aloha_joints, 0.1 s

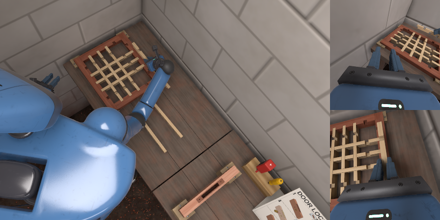R joints 20 22 83 40 -84 118, 649 -271 91, 50 50 -71, 71 -71 0, 15. L joints 5 -34 135 31 -37 147, 426 178 146, 90 -23 -36, -25 -97 0, 28. Torso joints 613. Base. Camera -148 -362 1482, 35 -3 -94, 14 -99 9
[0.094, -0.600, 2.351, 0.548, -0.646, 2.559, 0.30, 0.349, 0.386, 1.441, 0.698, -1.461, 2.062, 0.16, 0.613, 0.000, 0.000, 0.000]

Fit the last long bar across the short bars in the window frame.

[0.095, -0.600, 2.351, 0.550, -0.646, 2.557, 0.30, 0.240, 0.363, 1.473, 0.661, -1.402, 2.149, 0.00, 0.613, 0.000, 0.000, 0.000]
